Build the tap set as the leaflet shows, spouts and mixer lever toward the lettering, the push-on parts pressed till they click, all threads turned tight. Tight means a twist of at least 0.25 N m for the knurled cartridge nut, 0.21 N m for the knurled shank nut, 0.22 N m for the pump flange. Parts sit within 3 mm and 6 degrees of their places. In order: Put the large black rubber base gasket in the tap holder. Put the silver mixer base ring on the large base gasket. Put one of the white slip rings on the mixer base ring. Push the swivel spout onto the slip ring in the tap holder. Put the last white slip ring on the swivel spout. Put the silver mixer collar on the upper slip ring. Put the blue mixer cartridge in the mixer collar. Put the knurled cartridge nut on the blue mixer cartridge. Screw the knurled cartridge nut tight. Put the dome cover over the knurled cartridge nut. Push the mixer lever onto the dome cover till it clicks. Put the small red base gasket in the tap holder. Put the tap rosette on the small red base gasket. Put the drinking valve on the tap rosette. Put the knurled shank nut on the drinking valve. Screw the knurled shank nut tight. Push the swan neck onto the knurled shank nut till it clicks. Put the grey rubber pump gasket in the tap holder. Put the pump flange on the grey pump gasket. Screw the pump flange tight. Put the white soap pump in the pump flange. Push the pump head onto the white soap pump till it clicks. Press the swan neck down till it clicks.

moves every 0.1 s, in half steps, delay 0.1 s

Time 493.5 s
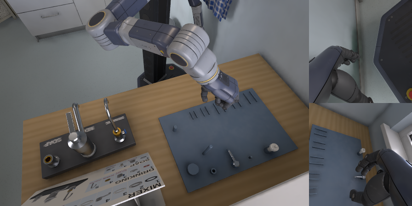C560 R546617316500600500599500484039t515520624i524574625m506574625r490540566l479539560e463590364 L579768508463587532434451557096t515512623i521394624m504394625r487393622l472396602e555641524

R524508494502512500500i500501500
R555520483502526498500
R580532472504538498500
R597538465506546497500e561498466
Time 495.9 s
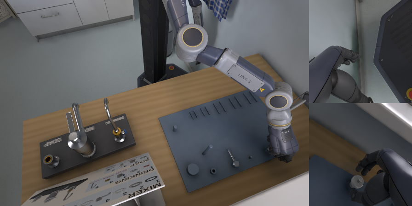C560 R610662292513599505533500406040t515520624i524575625m506574625r490540566l479539560e528597356 L579768508463587532434451557096t515512623i521394624m504394625r487393622l472396602e555641524

R498498502
hold
Rt500504500i500496500m500495500
Rt500505500i500495500
Ri500495500m500495500
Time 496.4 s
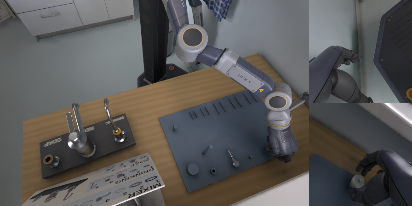C560 R610662292513599505533500406034t515523624i524571625m506570626r490540566l479539560e528597356 L579768508463587532434451557096t515512623i521394624m504394625r487393622l472396602e555641524

Rt500504500i500495500m500495500
Rt500503500i500495500m500495500
Rt500503500i500495500m500495500
Rt500504500i500495500m500494500
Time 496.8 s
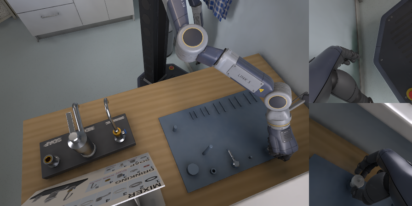C560 R610662292513599505533500406025t515526624i524565625m506565626r490540566l479539560e528597356 L579768508463587532434451557096t515512623i521394624m504394625r487393622l472396602e555641524

Rt500499500i500495500m500500499
Rt500501500i500499500m500498499
Rt501512497i499496498m500494497r500500499l500501499
Rt502521494i498492497m500490496r500500497l500500497
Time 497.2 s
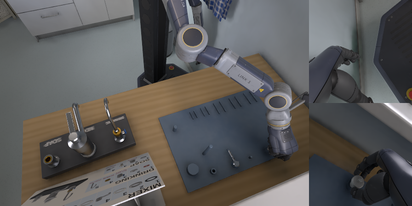C560 R610662292513599505533500406023t515526625i524563625m506563625r490540566l479539559e528597356 L579768508463587532434451557096t515512623i521394624m504394625r487393622l472396602e555641524

Rt502522493i498491497m500490496
Rt501520494r500500497l501500497
Rr500500497
Rm499489496r500500497l501501498
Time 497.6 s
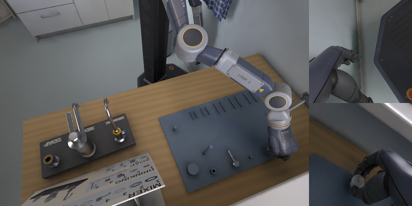C560 R610662292513599505533500406021t515528624i524563625m507563625r490540562l479539556e528597356 L579768508463587532434451557096t515512623i521394624m504394625r487393622l472396602e555641524

Rr500500497l500500498
hold
Rm500490496r500501497l500500498
hold
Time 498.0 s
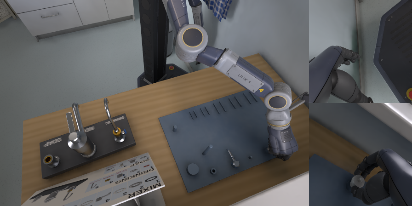C560 R610662292513599505533500406021t515528624i523563625m506563625r490540559l479539553e528597356 L579768508463587532434451557096t515512623i521394624m504394625r487393622l472396602e555641524

hold
R498470502r499501499l500501499
R498442502e489472485
R498434502
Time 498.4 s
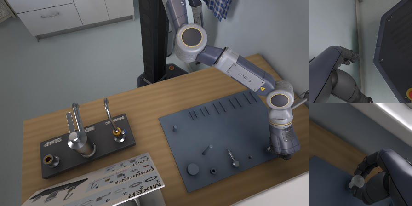C560 R610656292513599504533500406021t515528624i523563625m506563625r490541557l479540552e526595354 L579768508463587532434451557096t515512623i521394624m504394625r487393622l472396602e555641524

R498446502r500501499l500501499
R500468502
R500488502
hold
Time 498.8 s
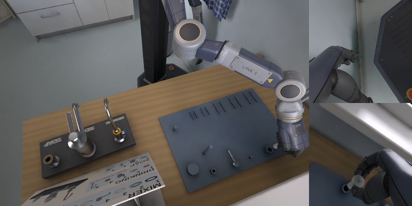C560 R610648292513599505533500406021t515528624i523563625m506563625r490542556l478541551e525591353 L579768508463587532434451557096t515512623i521394624m504394625r487393622l472396602e555641524

hold
B500499495
B498495482
B496490464
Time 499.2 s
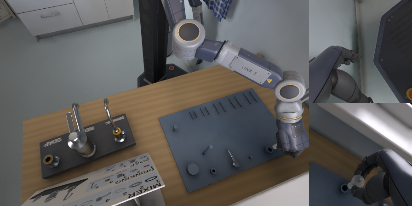C560 R605648290513599504531500405021t515528624i523563625m506563625r490542556l478541551e521591353 L579769506464587533435451559096t515512623i521394624m504394625r487393622l472396602e556640523

B495486450
B495483443
B494483443
B495486450
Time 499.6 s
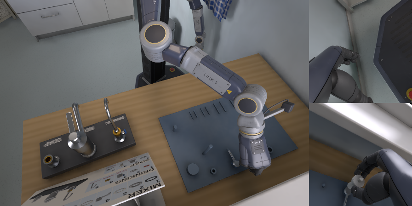C560 R566649275514599502514500401021t515528624i523563625m506563625r490542556l478541551e494591351 L577768493470587538446451568096t515512623i521394624m504394625r487393622l472396602e557640514

B497490463
B498495481
hold
hold
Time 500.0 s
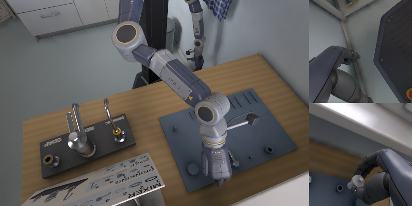C560 R549648272514599501507500400021t515528624i523563625m506563625r490542556l478541551e483591353 L575768488473587541451451572096t515512623i521394624m504394625r487393622l472396602e557641510

hold
hold
hold
hold
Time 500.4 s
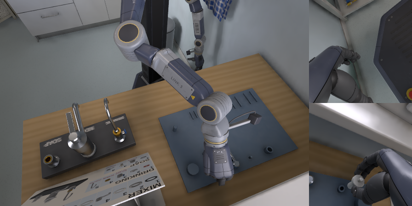C560 R550648272514599501507500400021t515528624i523563625m506563625r490542556l478541551e484591353 L576768488473587540451451572096t515512623i521394624m504394625r487393622l472396602e557641510

hold
hold
R500468502
R498438502
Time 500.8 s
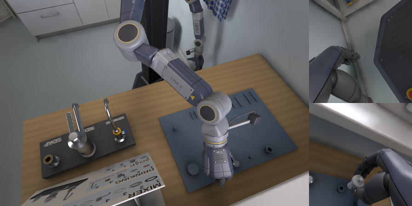C560 R550646272514599501507500400021t515528624i523563625m506563625r490542556l478541551e483590352 L576768488473587540451451572096t515512623i521394624m504394625r487393622l472396602e557641510

R498418502
R498412502
R496408504500502500500e493454493
R482412504500504500500e485454493
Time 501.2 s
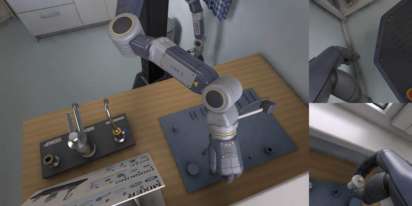C560 R549627272514599501507500400021t515528624i523563625m506563625r490542556l478541551e481582351 L575768488473587540451451572096t515512623i521394624m504394625r487393622l472396602e557641510

R440438506500514500500e454472498
R400466507500526500500
R376486508502530500500t501521494i499491497m499488495r500501499
R372494508502532500500t501523493i499490497m499487495
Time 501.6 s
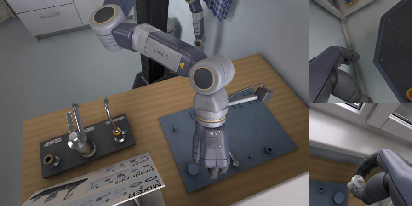C560 R530618273514599498490500400020t515528624i524563625m506563625r490543556l478541551e466579352 L575768488473587540451451572096t515512623i521394624m504394625r487393622l472396602e557641510

R372500510500532500500t502526491i498488496m499486494e418502524
R374500510500532500500t502527490m500485493e424502527
R372498510500534500500t501524492i498489497m500487494e432502528
R374498510502532500500t502525491i498488496m500486494e437502532
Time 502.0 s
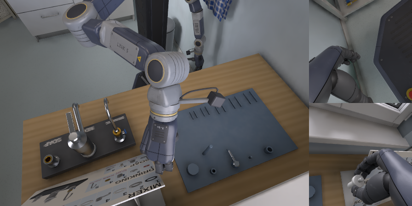C560 R498618275514599494462500407020t515528624i524562625m506563625r490543556l478541551e449580358 L575768488473587540451451572096t515512623i521394624m504394625r487393622l472396602e557641510

R374496510502532502500t501519494i499492497m500489495e445500531
R374496510500532502500e449502533
R374496510500532500500t501520494i499491497e451502535
R374498510500534500500t501519494i499492498e457498532
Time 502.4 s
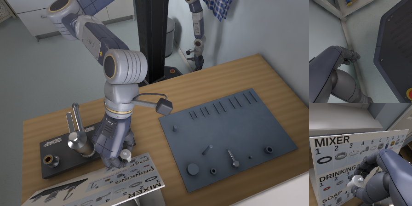C560 R473618276512599492443500418020t515528624i524562625m506563625r490543556l478541551e436580366 L575768488473587540451451572096t515512623i521394624m504394625r487393622l472396602e557640510

R374496510500534502500e465498529
R374496510500532502500e468496527
R374496510500532500500e470494527
R374496510500532500500e476498524
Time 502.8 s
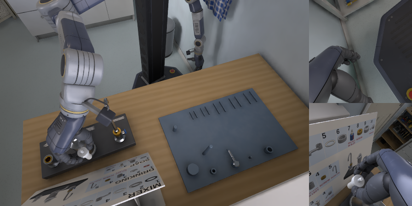C560 R441617278509599489422500437020t515528624i525562625m506563625r490543556l478541551e429580373 L575768488473587540451451572096t515512623i521394624m504394625r487393622l472396602e557641510

R374496510500532500500e483496516
R376500510500532500500e487494513
R382510509500530502500e493494507
R398526508500528502500t502520494i498491497m499488495
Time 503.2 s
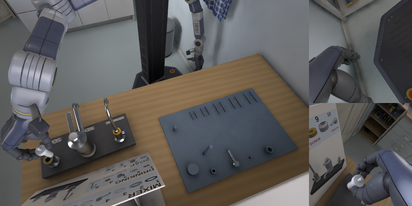C560 R417619280507599488411501455020t515528624i525562625m506563625r490543556l478541551e426579376 L575768488473587540451451572096t515512623i521394624m504394625r487393622l472396602e557641510

R436554506498518502500t502523492i498490496m499487494
R476576504t503526491i497489496m499485493
R496574502t503527490i497488496
R500558502t502520494i498492498m500489495
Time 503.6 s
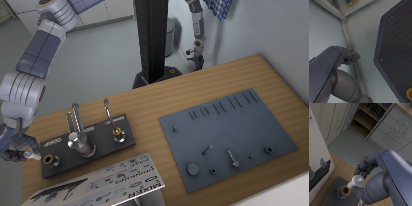C560 R408635280505599487407500462020t515528624i524562625m506563625r490543556l478541551e427586377 L575768488473587540451451572096t515512623i521394624m504394625r487393622l472396602e557641510

R502532502t502519495
hold
Rt501519494
R502496504500502500500
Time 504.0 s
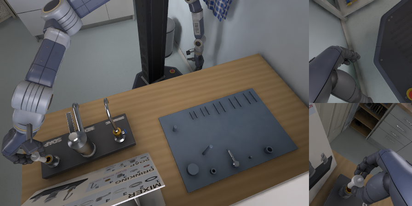C560 R408638280505599487407500462020t515528624i524562625m506563625r490543556l478541551e427588377 L575768488473587540451451572096t515512623i521394624m504394625r487393622l472396602e557641510

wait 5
R500496504
hold
hold
hold
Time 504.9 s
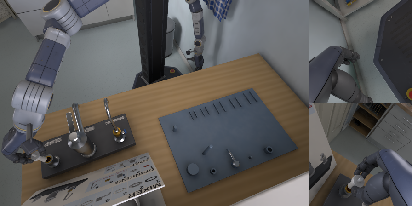C560 R408637280505599487407500463020t515528624i524562625m506563625r490543556l478541551e427588377 L575768488473587540451451572096t515512623i521394624m504394625r487393622l472396602e557641510

R499510508e495500509
R497522514
R497516512
hold
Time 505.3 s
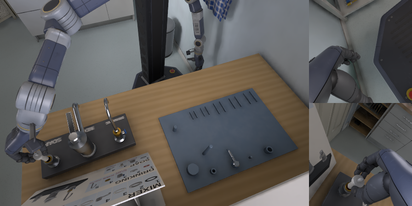C560 R408641282505599487407500463020t515528624i524562625m506563625r490543556l478541551e426589378 L575768488473587540451451572096t515512623i521394624m504394625r487393622l472396602e557641510

hold
hold
R502504502
R502510502500502500500
R500510502
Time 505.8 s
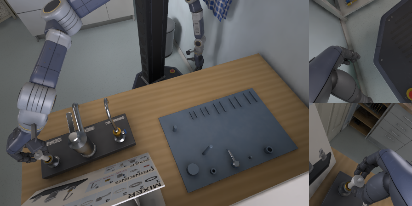C560 R408642282505599487407500464020t515528624i524562625m506563625r490543556l478541551e427590378 L575768488473587540451451572096t515512623i521394624m504394625r487393622l472396602e557641510

R500508502
R500504502
hold
hold
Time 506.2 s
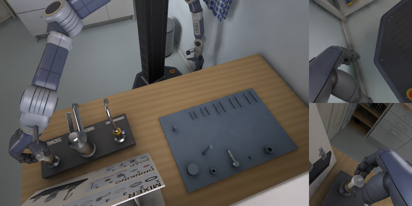C560 R408644282505599487407500464020t515528624i524562625m506563625r490543556l478541551e427590378 L575768488473587540451451572096t515512623i521394624m504394625r487393622l472396602e557641510

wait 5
R502520502
R502540502
R500542504
R500534502t501522493i499491497m499488495
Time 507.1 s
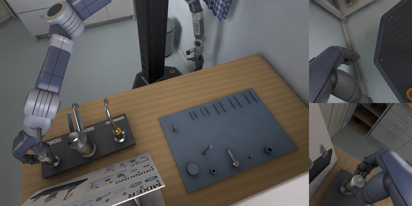C560 R408649282505599487407500464020t515528624i524563625m506563625r490543556l478541551e428593378 L575768488473587540451451572096t515512623i521394624m504394625r487393622l472396602e557641510

R502520502t501519494i499492497m499489496
hold
Rt502522492i498491497m500488495
Rt502525492i498490497m500487495
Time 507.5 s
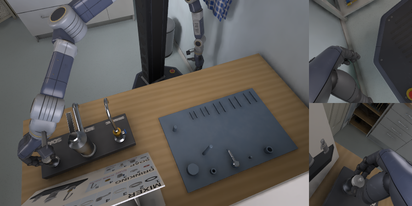C560 R408653282505599487407500464020t515528624i524562625m505563625r490543556l478541551e429595377 L575768488473587540451451572096t515512623i521394624m504394625r487393622l472396602e557641510

Rt502520494i498492498m500489496
Rt500507499i500497499m500496499
Rt500499500i500501500m500501500
Rt500498500i500502500m500502500
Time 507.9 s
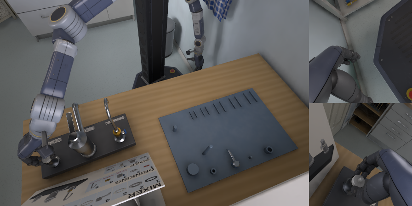C560 R408653282505599487407500464021t515527624i524563625m505563625r490543556l478541551e429595377 L575768488473587540451451572096t515512623i521394624m504394625r487393622l472396602e557641510

Rt500497500i500503500m500504500
Rt500496500i500504500m500505501
Rt500495500i500507500m500509501r500498504l500500503
Rt500497500m501509501l500499503
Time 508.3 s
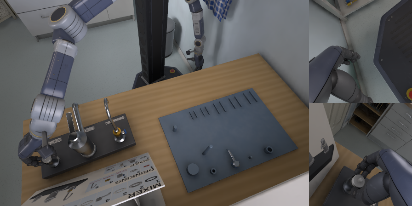C560 R408653282505599487407500464029t515523624i524567625m505566624r490543556l478541551e429595377 L575768488473587540451451572096t515512623i521394624m504394625r487393622l472396602e557641510

Rr500498507l501498506
Rm501500500l500499504
Rr500500504
Rr500500502l500500502
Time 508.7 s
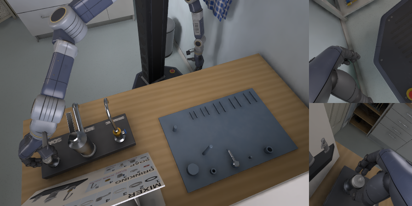C560 R408653282505599487407500464037t515521624i524572625m507573625r490541564l478540557e429595377 L575768488473587540451451572096t515512623i521394624m504394625r487393622l472396602e557641510

Rr500500502
Rr500500502
R500494504l501500501
R500472504
R500446502e488472501
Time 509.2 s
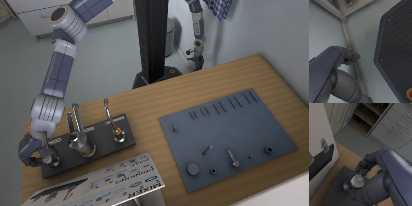C560 R408651282505599487407500464036t515521624i524572625m507572625r490541566l479540559e429594378 L575768488473587540451451572096t515512623i521394624m504394625r487393622l472396602e557641510

R500426502e486462501
R500416504e488462501
R500412502e492462497
R500410502e494462497
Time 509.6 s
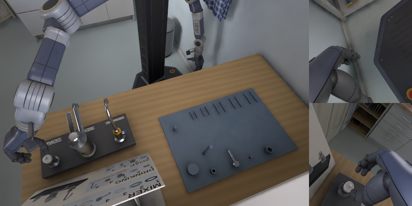C560 R408633282505599487407500464036t515521624i524572625m507572625r490541566l479540559e426585378 L575768488473587540451451572096t515512623i521394624m504394625r487393622l472396602e557641510

R502410502e496460496
R500412504e497456494
R500412504e499454494
R500414502e503456492
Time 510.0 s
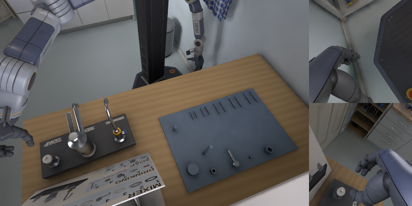C560 R408614282505599487407500464036t515521624i524572625m507572625r490541566l479540559e425576377 L575768488473587540451451572096t515512623i521394624m504394625r487393622l472396602e557640510

R502428502e505464491
R502448502
R500472502
hold
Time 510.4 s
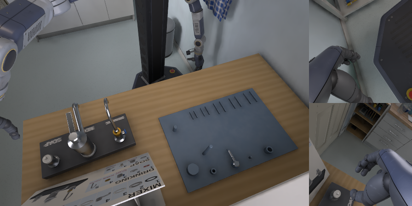C560 R408602282505599487407500464036t515521624i524572625m507572625r490541566l479540559e426570375 L575768488473587540451451572096t515512623i521394624m504394625r487393622l472396602e557641510

R500498504
hold
B500500501
B501502508
B503506520
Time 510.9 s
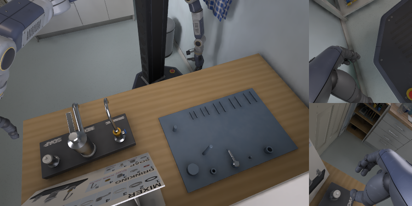C560 R410603281505599487407500463036t515521624i524572625m507572625r490541566l479540559e427570375 L575768488472587540450451572096t515512623i521394624m504394625r487393622l472396602e557641511

B506510534
B507514547
B508517558
B510519565
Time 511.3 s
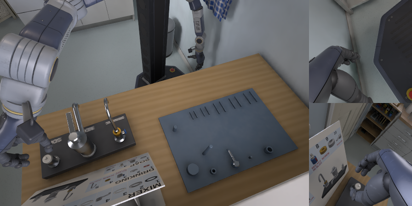C560 R444603269507599488413500450036t515521624i524572625m507572625r490541566l479540559e447570365 L579768498467587536441451564096t515512623i521394624m504394625r487393622l472396602e557641517

B510520569
B510521570
B510520569
B509518564
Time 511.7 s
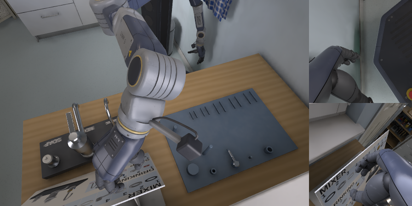C560 R499602261509599490426500433036t515521624i524572625m507572625r490541566l479540559e482570354 L582768513460587528428451550096t515512623i521394624m504394625r487393622l472396602e557641527

B508516555
B507513544
B505509532
B502505518
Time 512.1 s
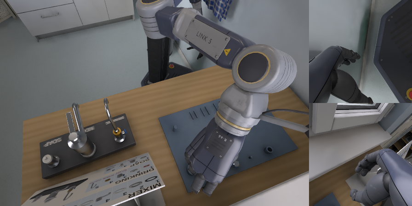C560 R537602262510599491436500423036t515521624i524572625m507572625r490541566l479540559e505570352 L582769523456587522422451539096t515512623i521394624m504394625r487393622l472396602e555641533

hold
hold
hold
hold
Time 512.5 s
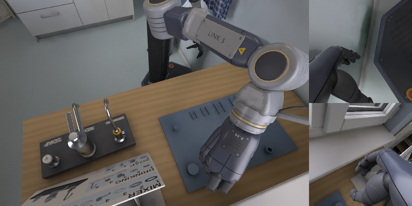C560 R537603262511599491437500423036t515521624i524572625m507572625r490541566l479540559e507570352 L581768524456587522422451539096t515512623i521394624m504394625r487393622l472396602e554641534

R504496504
hold
hold
hold
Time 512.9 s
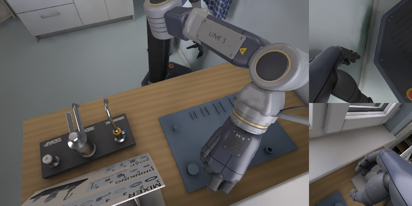C560 R537602262511599491437500423036t515521624i524572625m507572625r490541566l479540559e507570352 L582768524456587522422451539096t515512623i521394624m504394625r487393622l472396602e554641534

R517524510500500502500
R538550521502500504500
R557576529504500504500
R567592534505502506500e528540495
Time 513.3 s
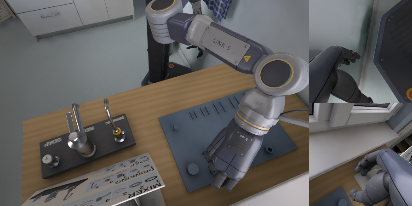C560 R547616266508599494436500423036t515521624i524572625m507572625r490541566l479540559e509576351 L582768524456587522422451539096t515512623i521394624m504394625r487393622l472396602e554641534

R574598537505502506500
R574598537505502506500
R572600537505500506500
R572600537505500506500e558540499
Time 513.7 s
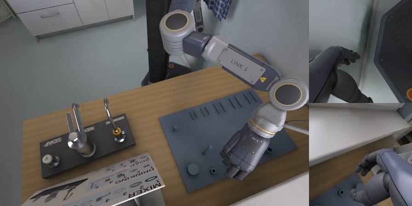C560 R563639274503600497436500423036t515521624i524572625m507572625r490541566l479540559e519586350 L582768524456587522422451539096t515512623i521394624m504394625r487393622l472396602e554641534

R570598536505502506500e564536502
R561594532505502506500e567538506
R540580522e551532507
R519558510
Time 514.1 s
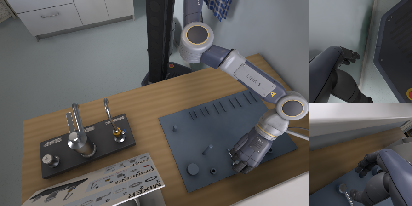C560 R574657279500600500435500424036t515521624i524572625m507572625r490541566l479540559e532594351 L582768524456587522422451538096t515512623i521394624m504394625r487393622l472396602e554641534

R505530506
R498508504
hold
hold
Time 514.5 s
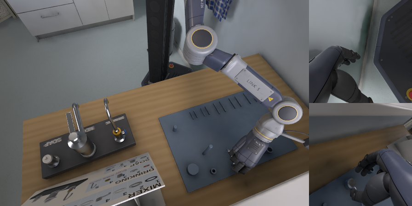C560 R575661279500600500435500424036t515521624i524572625m507572625r490541566l479540559e534596352 L582768524456587522422451539096t515512623i521394624m504394625r487393622l472396602e554641534

R500516502
R500536504
R500538504
R498530502500500502500
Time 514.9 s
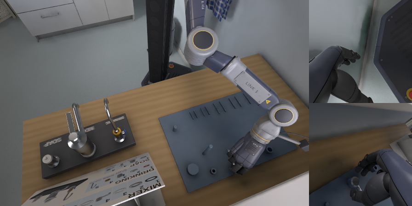C560 R575667280500600500435500424036t515521624i524572625m507572625r490541566l479540559e536598353 L582768524456587522422451538096t515512623i521394624m504394625r487393622l472396602e554641534

R498516502
hold
hold
hold
Rt500505500i500495500m500495500
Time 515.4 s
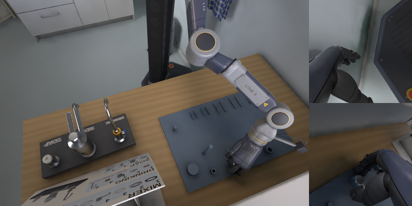C560 R575670280499600500435500424036t515521624i524572625m507572625r490541566l479540559e537599353 L582768524456587522422451539096t515512623i521394624m504394625r487393622l472396602e554641534

hold
Rt500505500i500495500m500495500
Rt500505500i499495500m500495500
Rt500504500i500495500m500495500
